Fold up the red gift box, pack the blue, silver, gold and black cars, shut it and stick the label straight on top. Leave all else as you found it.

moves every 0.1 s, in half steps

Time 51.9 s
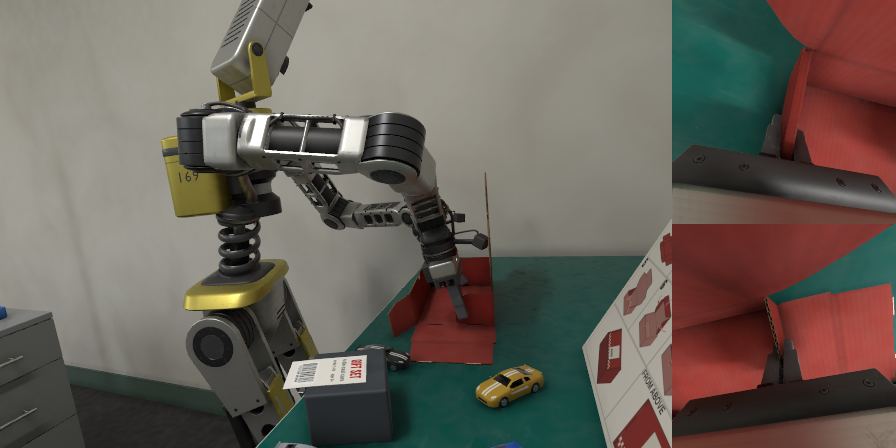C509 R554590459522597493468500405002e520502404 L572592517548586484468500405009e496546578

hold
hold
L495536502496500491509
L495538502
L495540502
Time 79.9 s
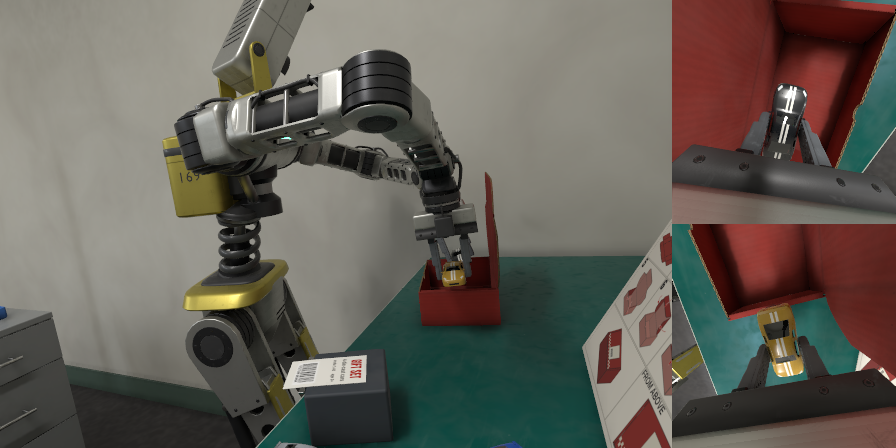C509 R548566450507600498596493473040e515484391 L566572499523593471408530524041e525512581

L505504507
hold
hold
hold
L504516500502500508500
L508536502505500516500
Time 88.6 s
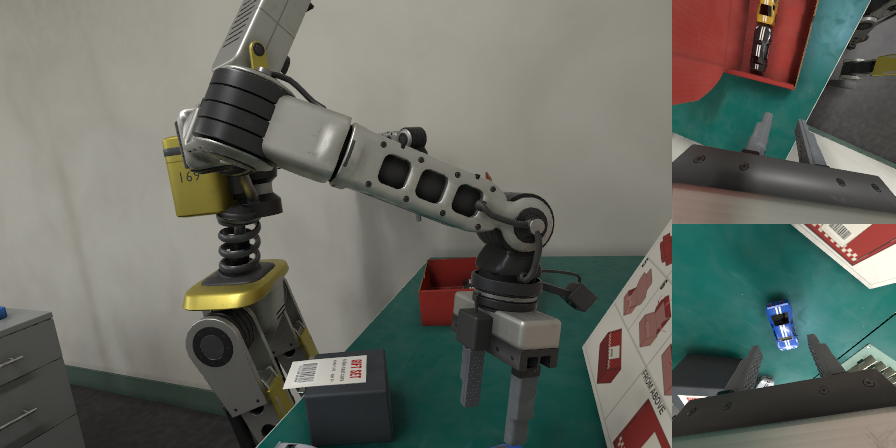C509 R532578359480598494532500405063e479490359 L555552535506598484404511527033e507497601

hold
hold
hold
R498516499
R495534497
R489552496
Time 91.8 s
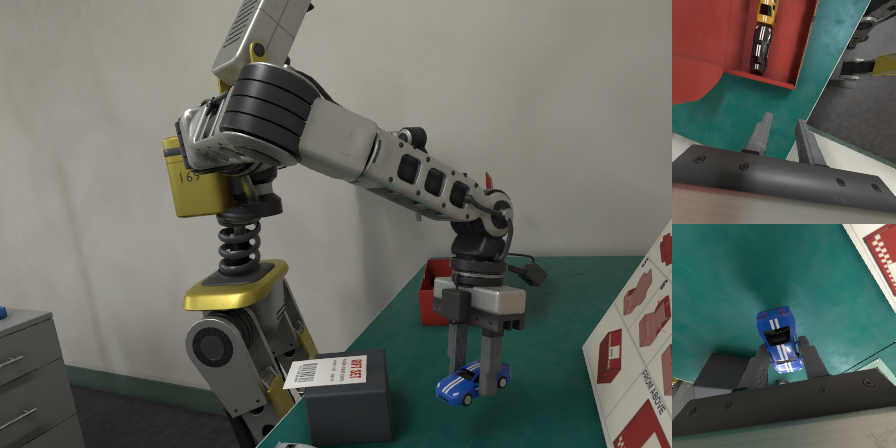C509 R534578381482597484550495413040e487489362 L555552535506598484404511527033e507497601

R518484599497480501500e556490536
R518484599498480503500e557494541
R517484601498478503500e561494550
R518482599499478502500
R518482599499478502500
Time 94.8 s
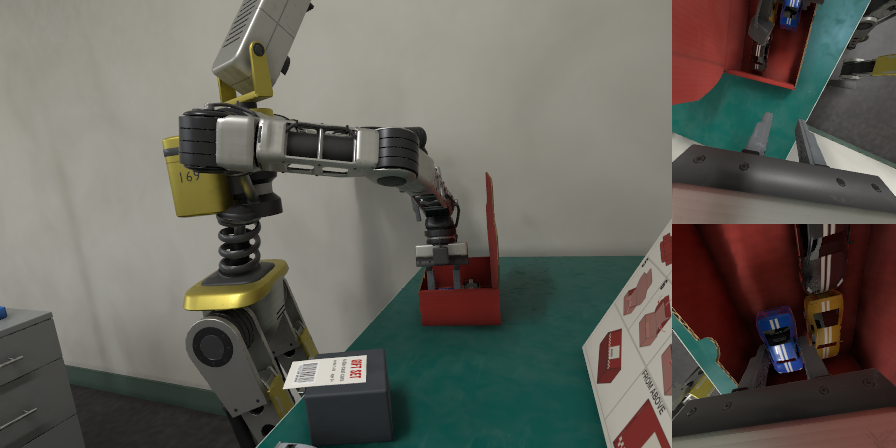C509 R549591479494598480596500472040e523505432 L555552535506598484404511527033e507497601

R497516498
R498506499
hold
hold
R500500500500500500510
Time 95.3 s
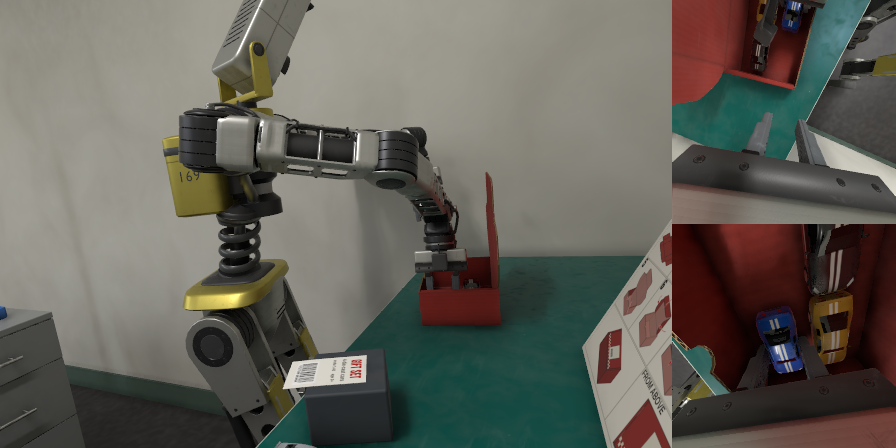C509 R549593479494598480596500471040e523506433 L555552535506598484404511527033e507497601

R500500500500500500507
hold
hold
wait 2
R500496500
R504480500
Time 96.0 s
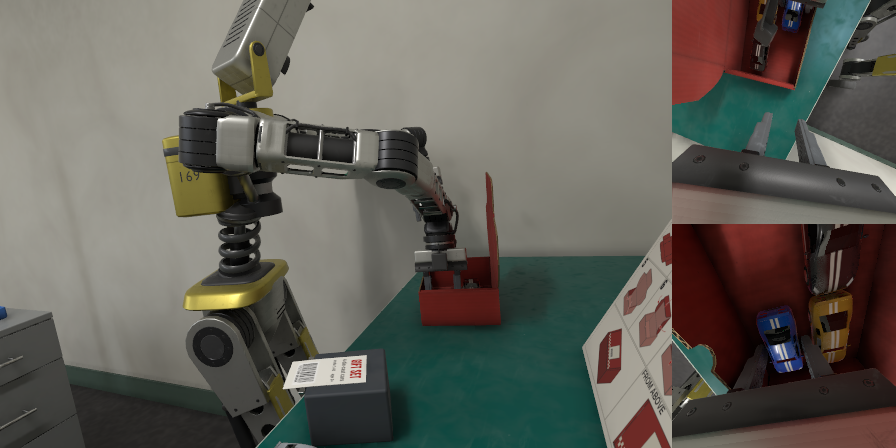C509 R549592479494598480596500472047e523506433 L555552535506598484404511527033e507497601

R511458501
R516432504
R516416504500498500503
R503422486503490504500e507448467
R485440462508482507503
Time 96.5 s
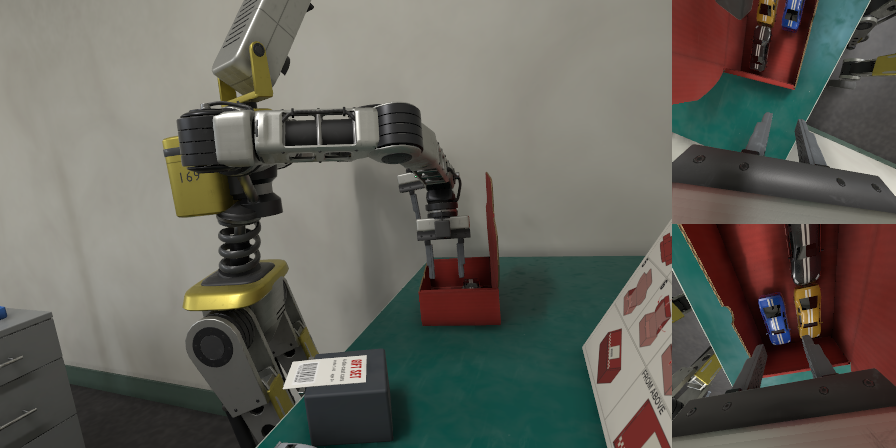C509 R551573477494598482597502477052e525496428 L555552535506598484404511527033e507497601

R465464435511478509500
R451484415512476507500
R446494408512474507500e475484385
R445496410512474507503e465482389
R445498410512472507500
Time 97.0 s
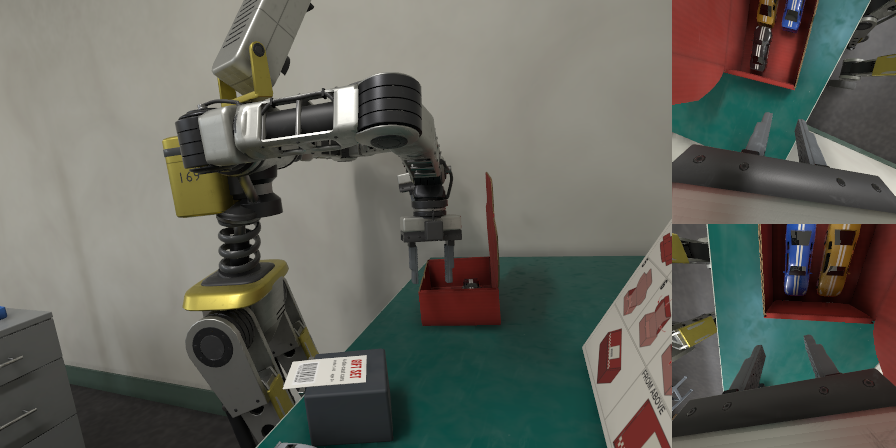C509 R537569454491599492600509501055e519489399 L555552535506598483404511527033e507497601

R444498407513470505500
R443498409514470503500
R445500410512468502500
R445500410511466501500e415492414
R445498410511466501504e405490420
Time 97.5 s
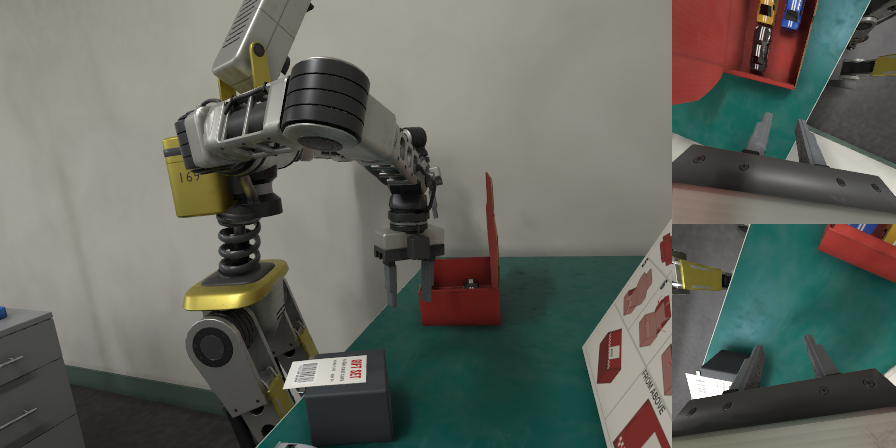C509 R522569429491600501594508532055e499488371 L555552535506598483404511527033e507497601

R443498409511466501500e394496427
R443500409511466501503e385500436
R443500409511464501500
R443500409509464500500
R443502409507466499500
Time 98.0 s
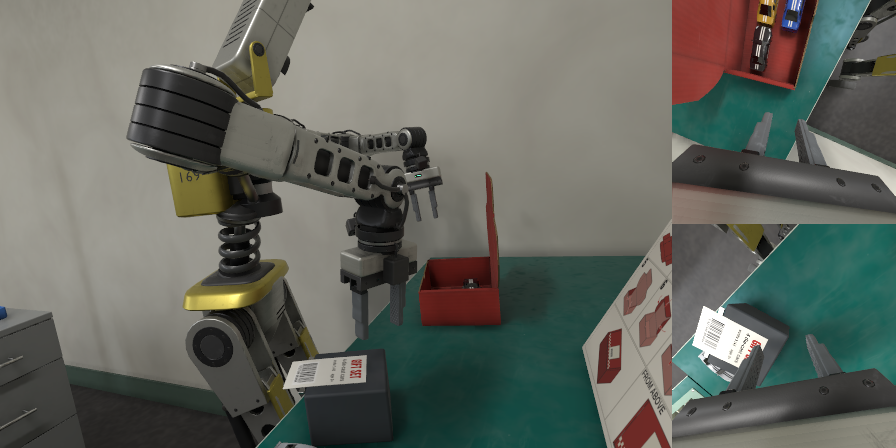C509 R506569404489599509579503562060e466488355 L555552535506598484404511527033e507497601

R443502409506466501500
R441504408505466503500
R441506408503468502500
R441508408503470502500
R443512409503470502500e416516520
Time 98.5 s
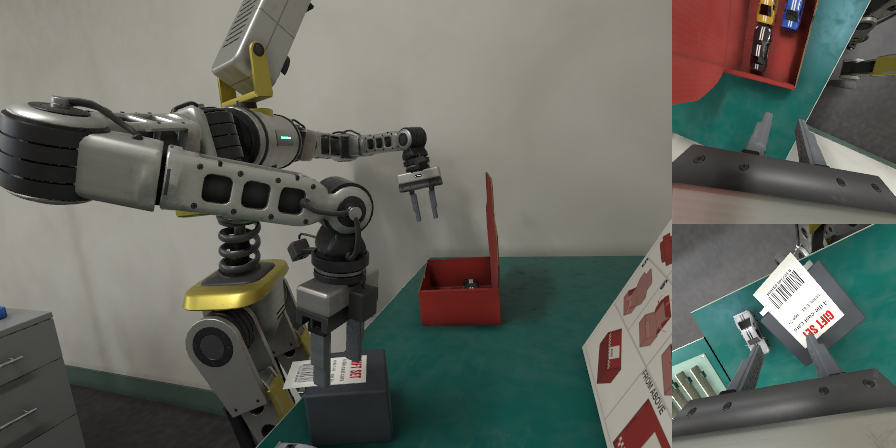C509 R490570379485598510557500582060e435492355 L555552535506598484404511527033e507497601

R449518419503470504500
R457522433502472505500
R476516461501482503500
R493504487
hold
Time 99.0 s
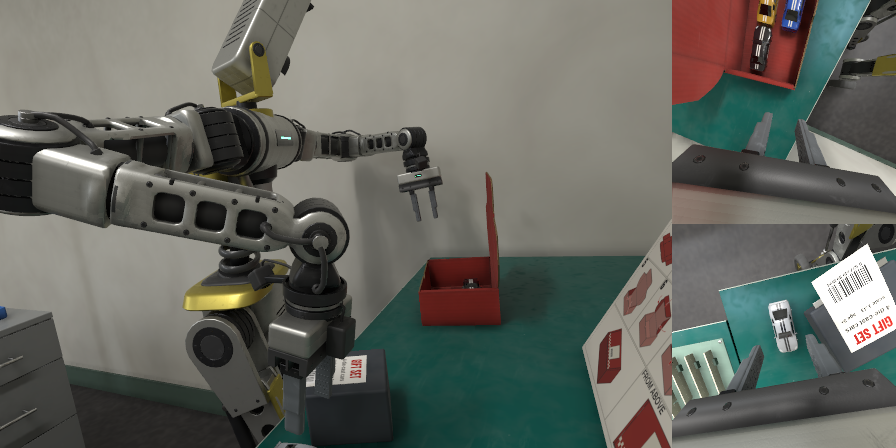C509 R482573367482598509543500590060e425494357 L555552535506598484404511527033e507497601

hold
hold
hold
R496514503
R494530503
R492544502
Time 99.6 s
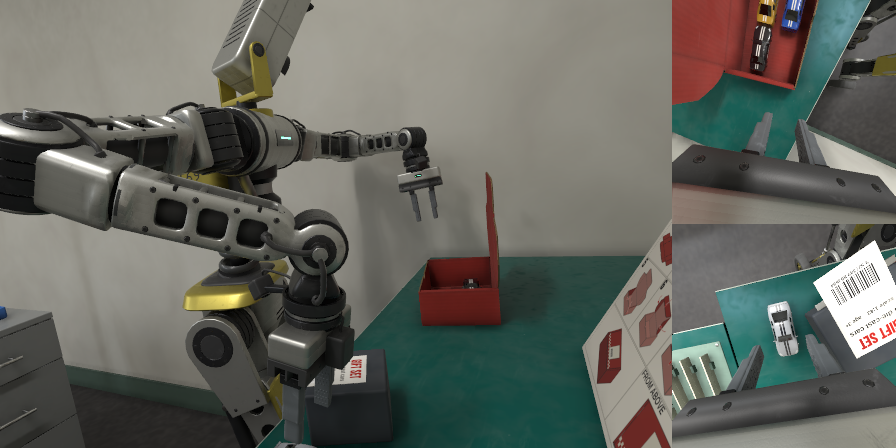C509 R482578368482598509543500590060e426493357 L555552535506598484404511527033e507497601

R491554504e529488489
R488558505
R488556505
R491546504500502500500
R494534503
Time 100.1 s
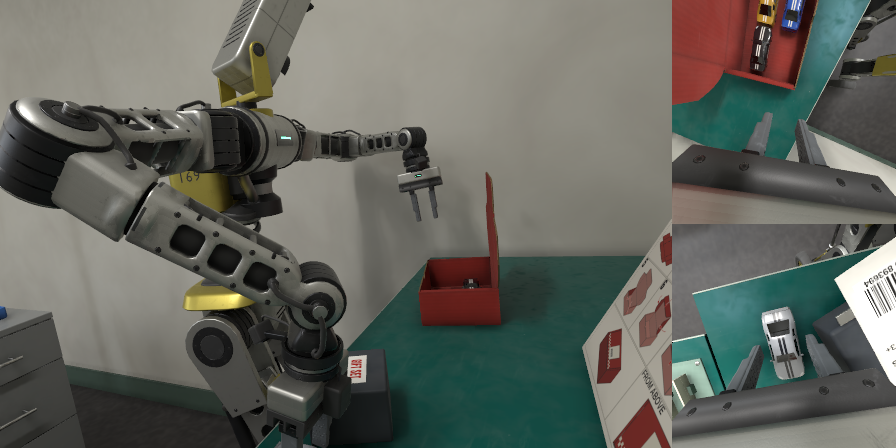C509 R479592369481598509544500590060e434492355 L555552535506598484404511527033e507497601

R496518503
hold
hold
R500500500500500500475
hold
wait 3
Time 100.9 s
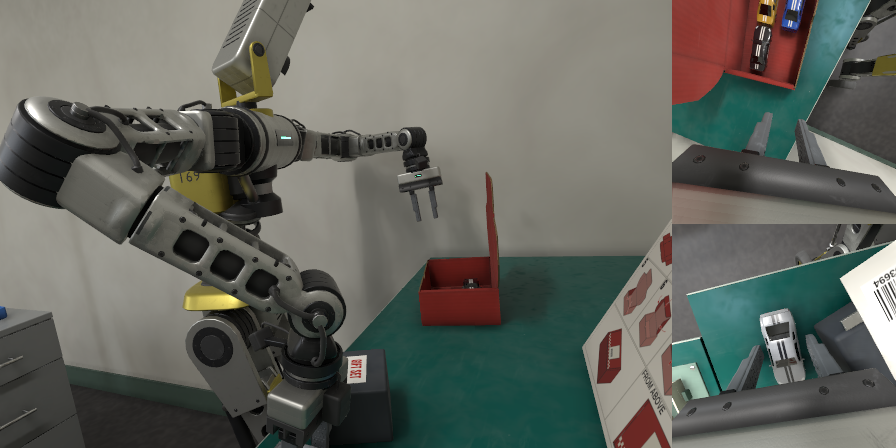C509 R479594369481598509544500590060e436492355 L555552535506598484404511527033e507497601

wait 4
R500500500500500500490
hold
hold
R501482498
R503462495
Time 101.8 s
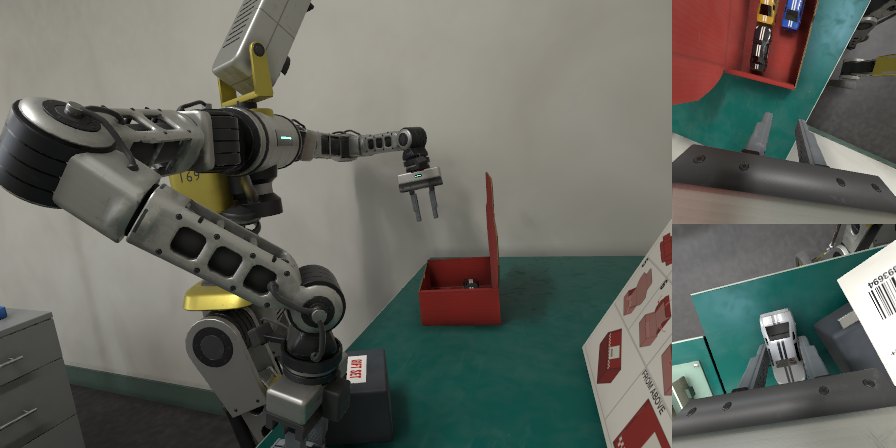C509 R479591369481598509544500590041e434492355 L555552535506598484404511527033e507497601

R504440493
R505426496
R513420514503510502500
R526420535506520506500
R538434560506524506500
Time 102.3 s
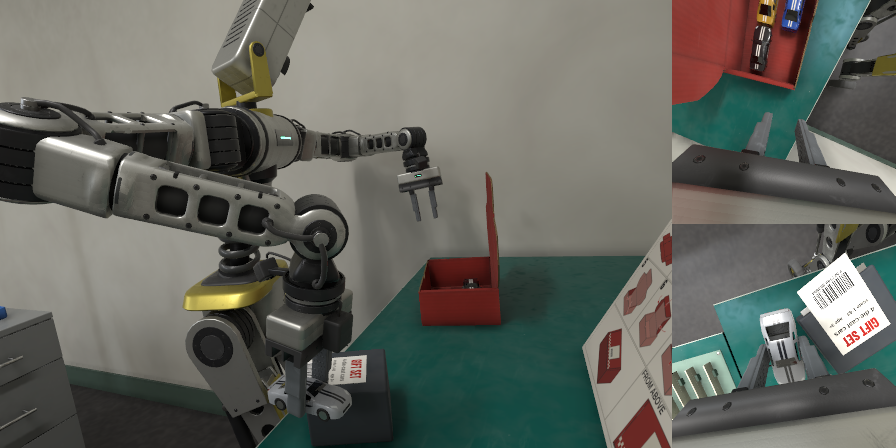C509 R483571373481597513552499585040e426491357 L555552535506598484404511527033e507497601

R550452578507526504500
R554466587507528504500
R557474591506528501500
R556482593504528500500
R558486594505528498500
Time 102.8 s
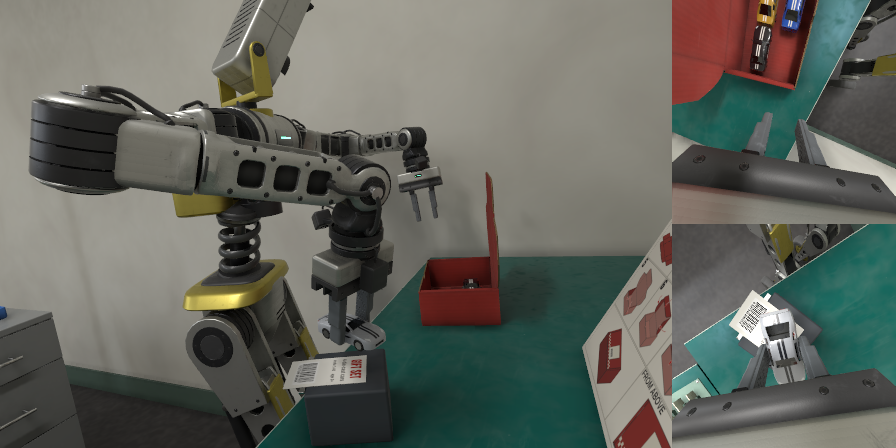C509 R498563398484596522573496569040e443491353 L555552535506598484404511527033e507497601

R557492596505528498500
R557496596504528497500
R556498593505528496500
R558500594505528496500e593502518
R558502594505528496500e597502527
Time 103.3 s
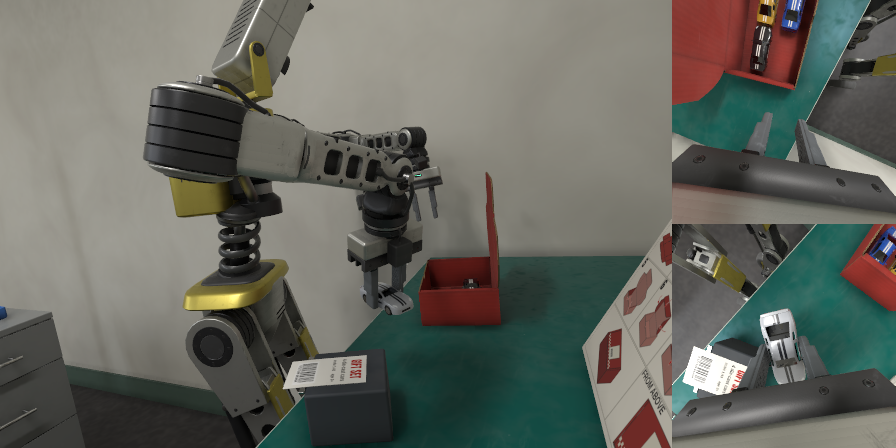C509 R514562424493595529588492547040e468492355 L555552535506598484404511527033e507497601

R558504594505528496500e594502532
R556506593505528496500
R557506591503528495500
R558508594503528495500
R558508594506528494500
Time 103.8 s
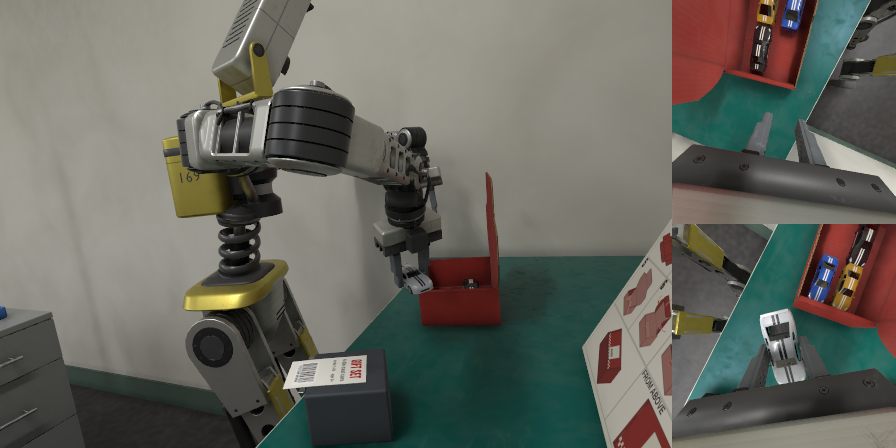C509 R529564450504595532597488523040e494494367 L555552535506598484404511527033e507497601

R557510591505526496500
R557510591505526496500e571512574
R558510594505526496500
R557510591505524496500
R557512591505524496500
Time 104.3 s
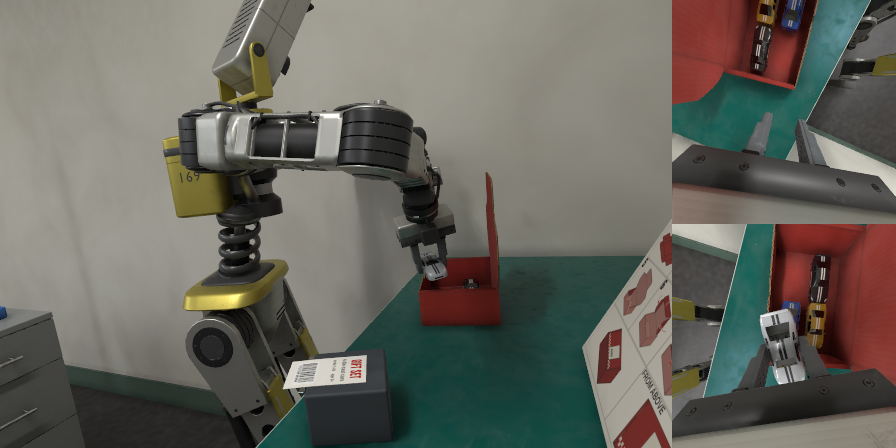C509 R544567475515593534599485499040e513499388 L555552535506598484404511527033e507497601

R557512591504524497500
R557512591504524497500
R553514589505526498500e527520591
R549516580505526498500e520516587
R544518565505526498500
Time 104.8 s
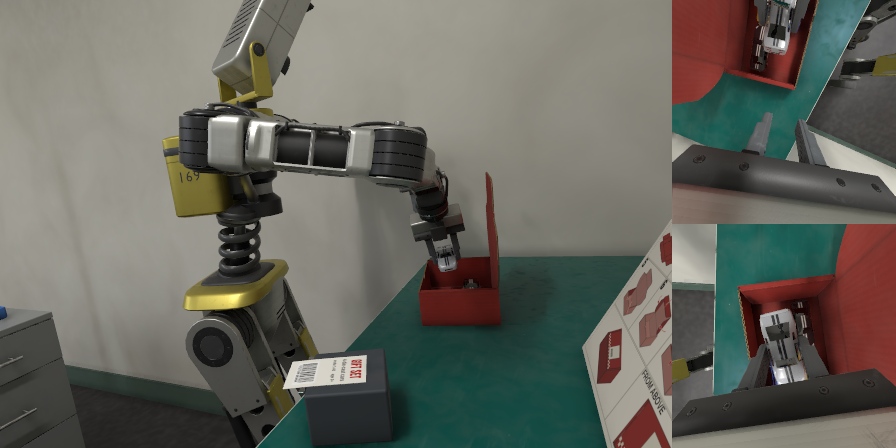C509 R558571500523591534596485476040e522505413 L555552535506598484404511527033e507497601

R525512537
R510504510501506498500
R504500497500502500500
R502500497
hold
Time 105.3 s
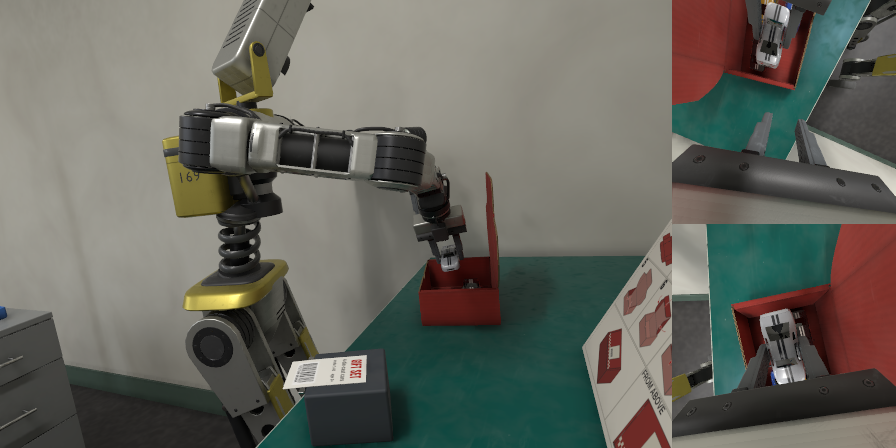C509 R560572503525591533594485471040e522507418 L555552535506598484404511527033e507497601

hold
hold
R498518503496500507500
R493538508490500515500
R491554511485500519500
R491560511484500521500
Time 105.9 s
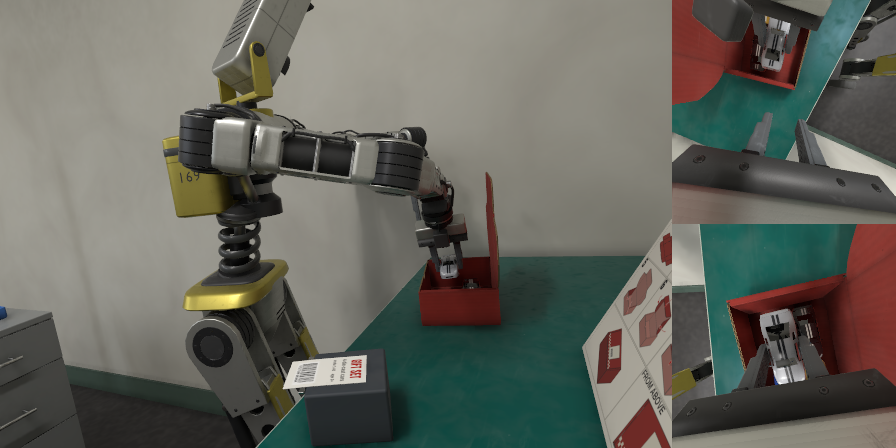C509 R559579504516595527595492471040e522510425 L555552535506598484404511527033e507497601

R491556511487500516500
R492548510492500510500
R494540506497500505500
R495532504498500503500
R496518503
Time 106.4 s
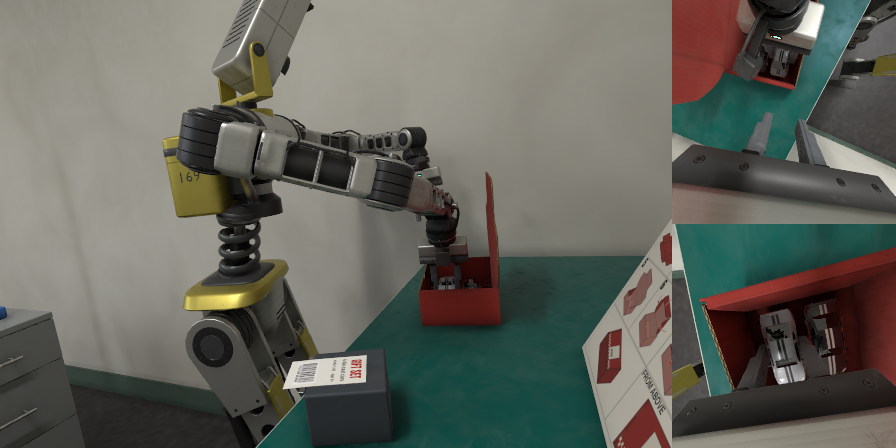C509 R557592506506598520596500472040e519517436 L555552535506598484404511527033e507497601

hold
hold
hold
R500498500500500500510 L507472495499494502500
R500500500500500500507 L518442487496490500500
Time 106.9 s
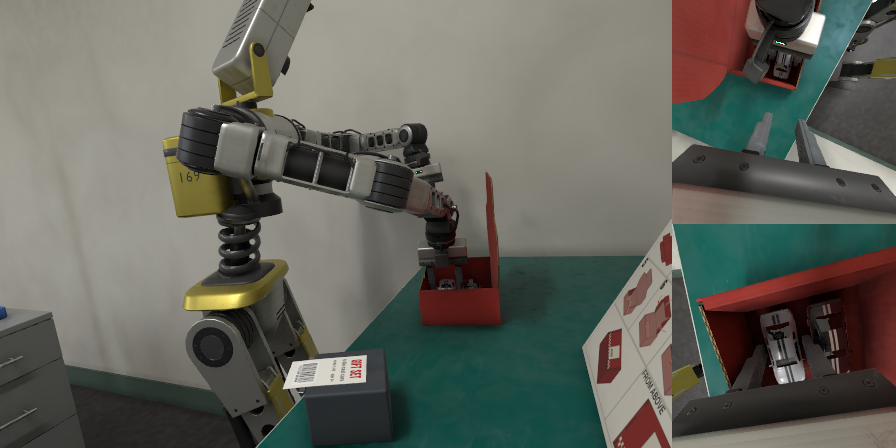C509 R557593507506598520596500472050e519517436 L556547534506598483403510524033e508497600

R500500500 L533426477494484499500
R500498500 L544422470493480501500
R504486497501500498500 L552424465493480501500e549480465
R506468494502500497500e511478481 L555428462492480498500
R508450490507500492500e515468465 L558430461492478498500
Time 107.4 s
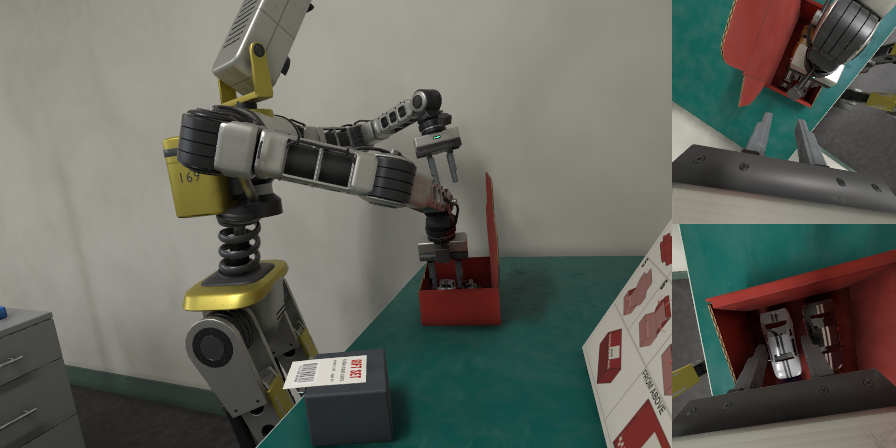C509 R558588506508597522596498472047e520515434 L570527525511597478401512505033e519492593

R510438490510500485500 L561430461491478500500
R513436489513500480500 L562432459491478500500
R510436490517500477500 L561434461492478498500
R504432481510502483500 L554440464490476497500
R500430468501504489500 L545450468490476497500
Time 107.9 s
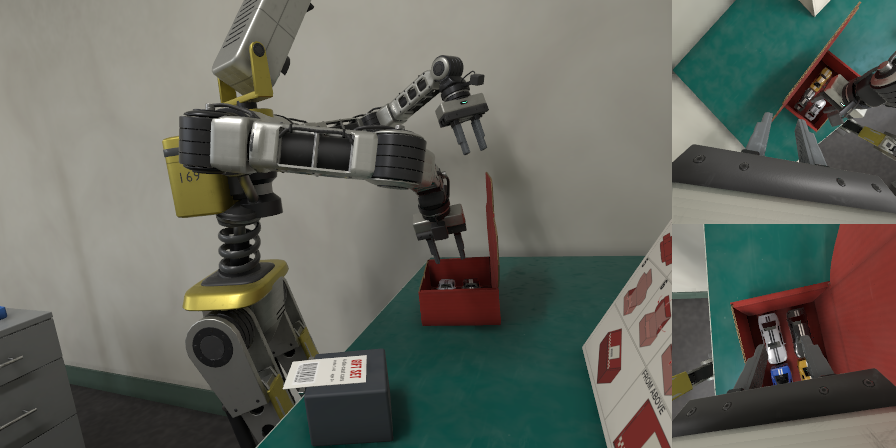C509 R560569501525592531594485470047e522506419 L585509514517595472402512482033e531486580

R496444445492506493500e500454450 L528472483494486499500
R491464422486506497500e496456445
R488482411483508497500 L500500500
R489492416484508496500
R494498449490504497500
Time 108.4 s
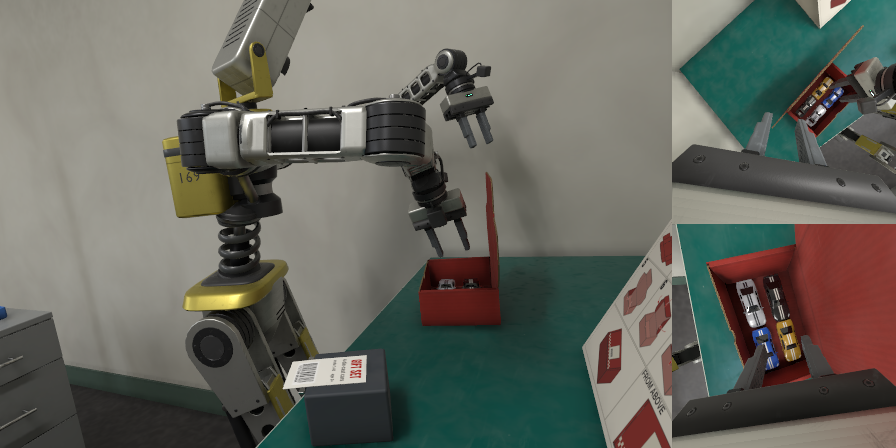C509 R558562481531593518591476466047e521496404 L587507513518594471403512478033e532485577

R498502483496502500500
hold
R500500500
hold
B500500493
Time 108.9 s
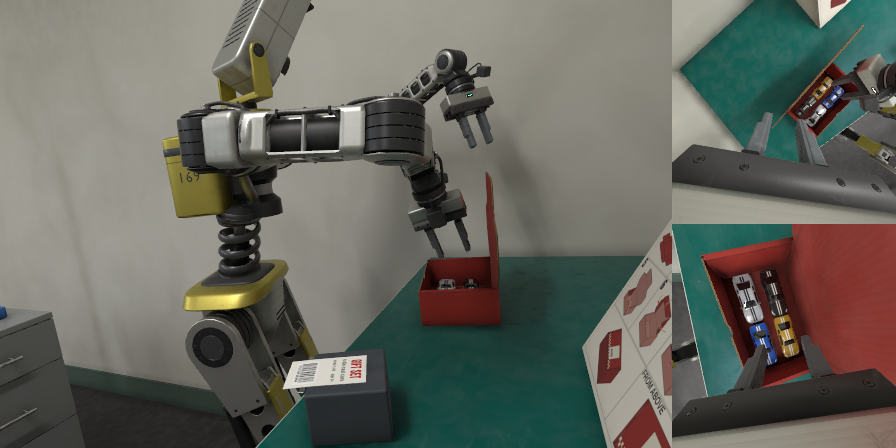C509 R557562480531593517591476466047e520496403 L588507513518594471403512478033e532485577

B500500481
L501500498 B500500468
L502500497 B500500456
R499500497 B500500446
L499500497 B500500437
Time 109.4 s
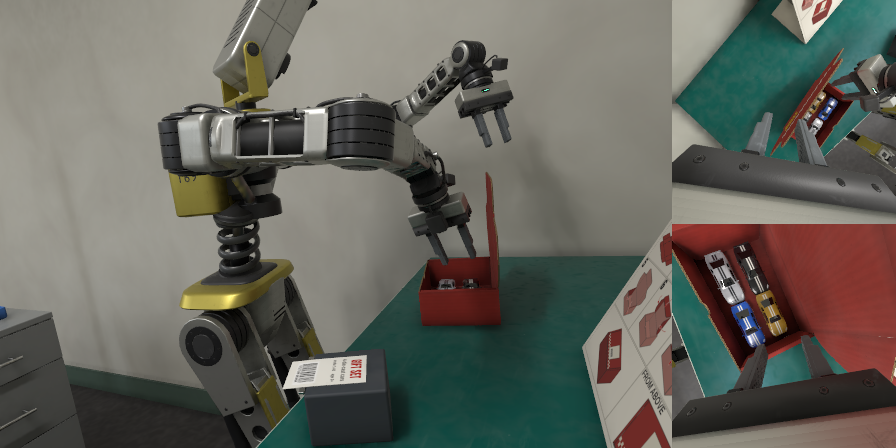C509 R555562463533593512584476452047e509496394 L591507490513594469401512494033e544485564

B500500431
L499498497 B500500427
B500500426
B500500427
B500500431
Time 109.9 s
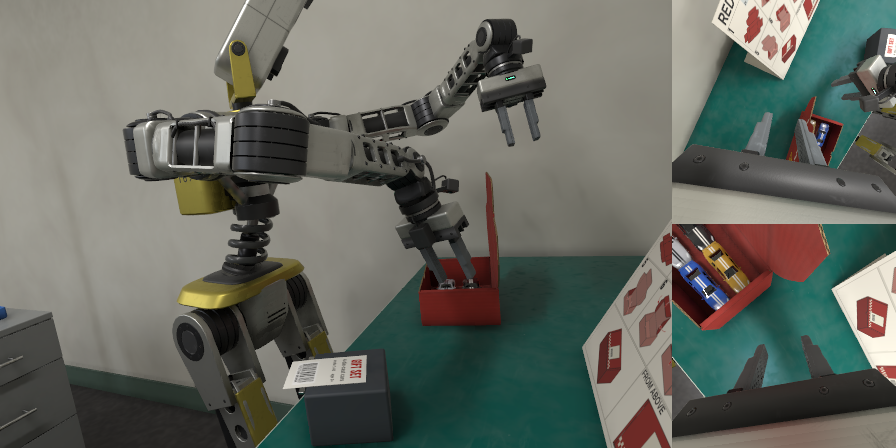C509 R545562434536593503568476431047e481496380 L586507450504594466403512521033e562485534

R500500500 B500500437
B500500445
B500500455
L501500503 B500500467
B500500480
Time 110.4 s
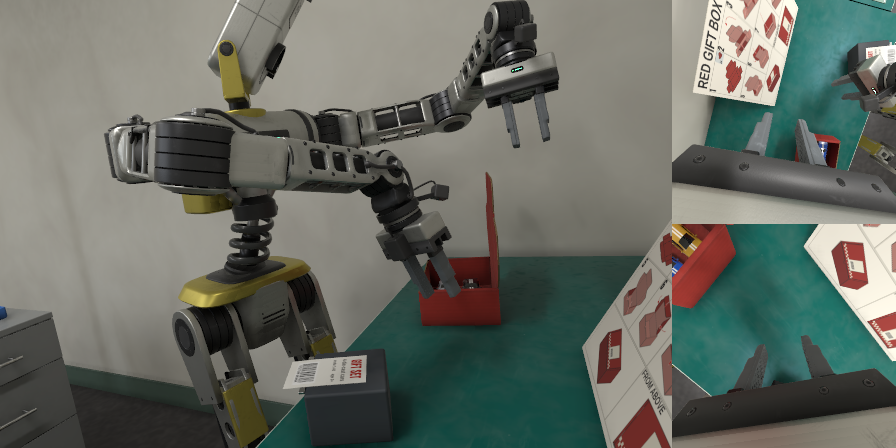C509 R535562417535593496555476420047e460496376 L578507427498594466408512538033e570485511

R502500501 B499500493
R503500504 L501500503 B491500504
R501500503 L501500503 B478500512
B464499519
B453499525
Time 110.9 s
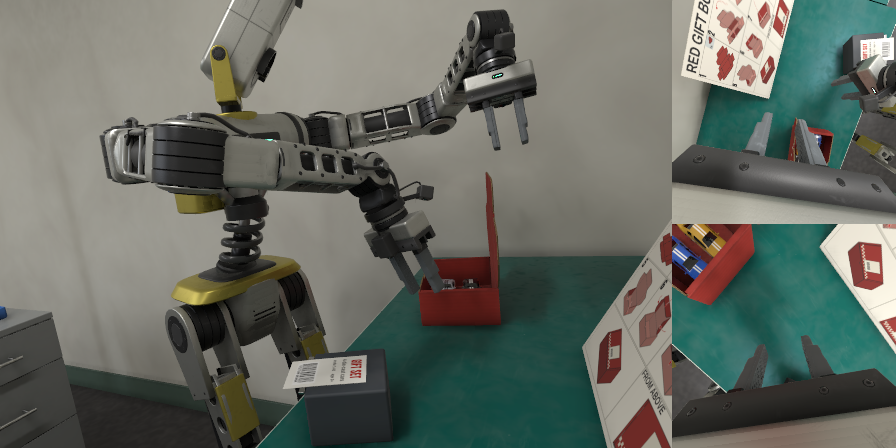C509 R529562429535594498558476422047e457496382 L572507440499594466407512535033e563485520

R499498502 L498498503 B445499529
B441498530
B440498531
B444498529
R500500500 B452499525
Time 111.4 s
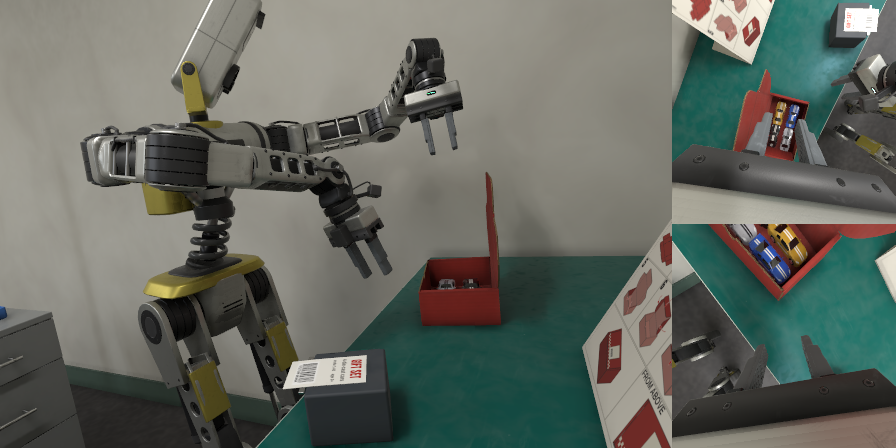C509 R511562460536593501566476429047e445496405 L553507476503594466404512524033e535485554

B463499520
B476500513
R502502497 B491500506
B504500510
L505504496 B516500524
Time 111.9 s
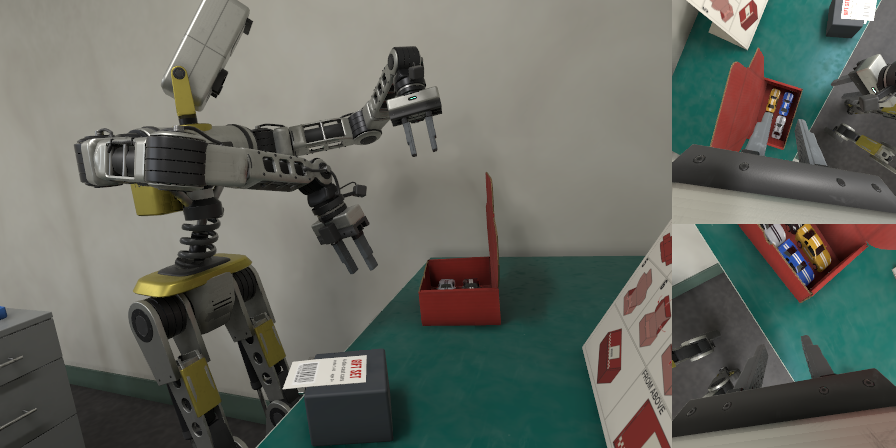C509 R508562469536593503570476432047e442496413 L549507487505594466403512519033e524485567

R502502501 B526501541
L503502502 B534502554
L503502504 B537502562
R502500501 B537502562
B533502555
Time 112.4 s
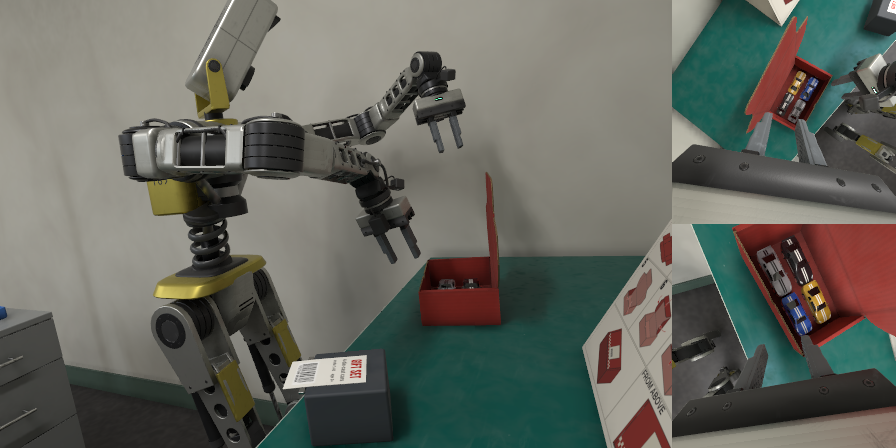C509 R533562482534594511582476449047e478496413 L569507509512594468401512498033e527485580

B526502543
L498498499 B516501527
hold
R497498498 L497498496
L497498496
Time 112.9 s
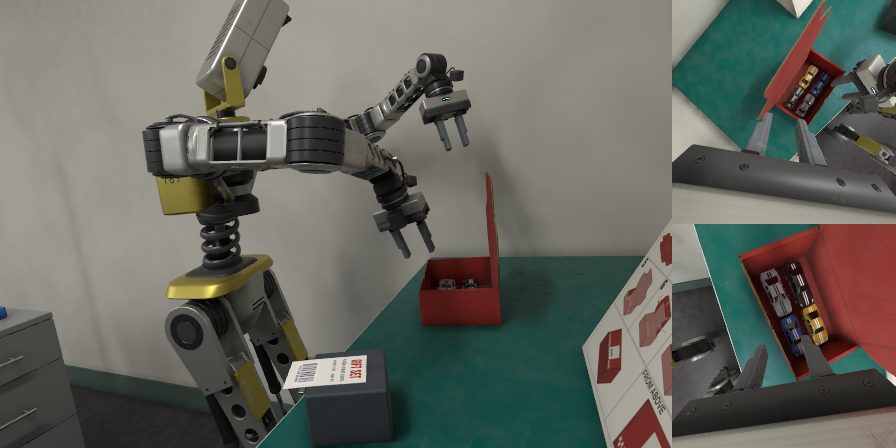C509 R540562488533593513586476454047e493496416 L574507516514594469401512491033e528485586

hold
hold
hold
R515482477503494502495 L516530509501508503500
R532464451505490503491 L535562519502518505500
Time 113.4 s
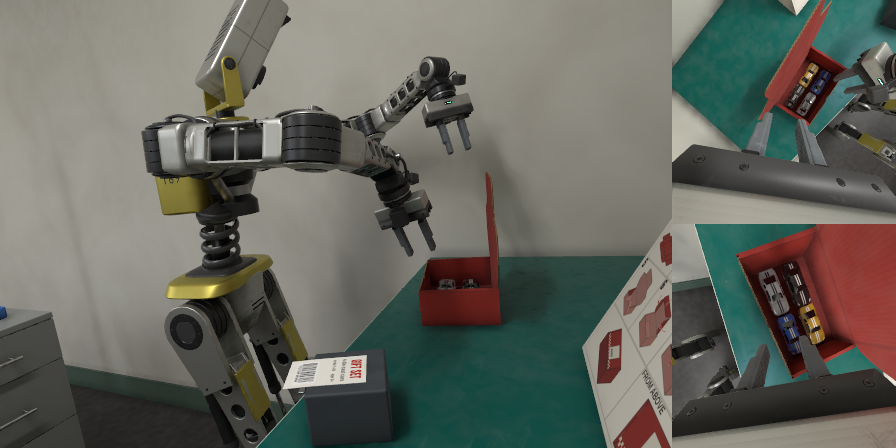C509 R542559484532594515587477456039e492495414 L576511518511594469401510495033e528486586

R541452438507488504500 L543578522502522508500
R540448436507488504497 L543578522502524508500
R540444433505490503500 L544578524502526508500
R541446431504490505500 L544578524501528510500
R542452432505490507500 L538574521501526510500
